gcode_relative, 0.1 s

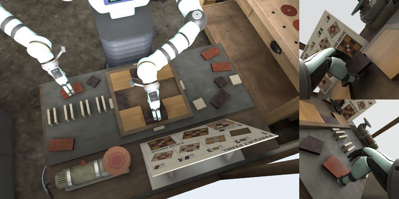R 413 -350 69, 0 0 -100, 97 25 0, 65, tips 13 1 105, 20 78 105, 6 78 105. L 647 -6 64, 26 9 -96, -97 3 -26, 45, tips 13 -9 105, 20 -66 105, 5 -66 105. Base. Camera 913 -139 861, -39 15 -91, 29 96 3

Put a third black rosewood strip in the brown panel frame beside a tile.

T1 G91 G1 X0.0 Y0.0 Z0.0 A0.0 B0.0 C0.0 S64.2
T2 G91 G1 X0.2 Y-0.3 Z-2.1 A-0.3 B0.1 C0.0 S30.5
